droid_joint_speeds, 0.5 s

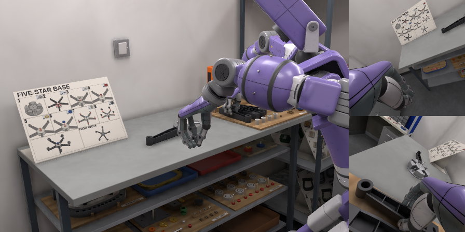R joints -28 125 -26 58 -143 -68 -129, 414 -566 43, 0 0 -100, 64 77 1, 30, tips 15 24 124, 24 67 125, 6 71 125, -10 40 66. L joints 92 107 -48 133 95 -61 19, 380 338 222, 0 0 -100, -97 24 0, 0, tips 14 -41 123, 22 -50 126, 4 -50 125, -13 -51 122. Torso joints 390. Base. Camera 151 1255 582, 29 -91 -29, -96 -29 -4

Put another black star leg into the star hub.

[0.01, 0.00, -0.01, 0.01, 0.00, 0.00, 0.00, 0.89, 0.006, 0.062, -0.022, -0.004, -0.027, -0.008, -0.002, -0.032, -0.012, 0.000, 0.000, -0.010, 0.00, 0.00, 0.00, 0.00, 0.00, 0.00, 0.00, 1.00, 0.000, 0.000, 0.000, 0.000, 0.000, 0.000, 0.000, 0.000, 0.000, 0.000, 0.000, 0.000, 0.000, 0.000, 0.000, 0.000]
